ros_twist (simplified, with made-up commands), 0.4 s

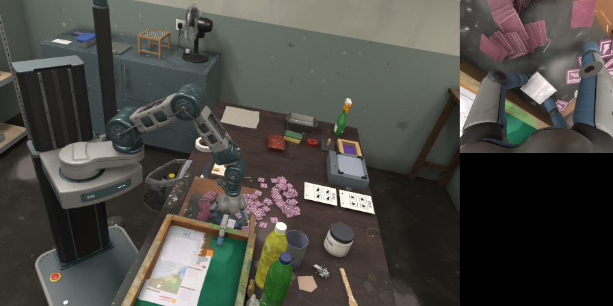R 427 412 18, 0 0 -100, 80 60 0, 52, tips 0 -35 157, 110 0 149, 0 37 158, -110 0 149. Camera 1109 -253 1006, -61 56 -57, 61 78 12

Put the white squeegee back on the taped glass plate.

twist: {linear: {x: 0.000, y: 0.000, z: 0.000}, angular: {x: 0.00, y: 0.00, z: 0.00}}
gripper: {position: 0.061}
thumb: {thumb_x: 0.000, thumb_y: -0.018, thumb_z: 0.002}
index: {index_x: 0.000, index_y: 0.000, index_z: 0.000}
middle: {middle_x: 0.000, middle_y: 0.024, middle_z: 0.003}
ring: {ring_x: 0.000, ring_y: 0.000, ring_z: 0.000}
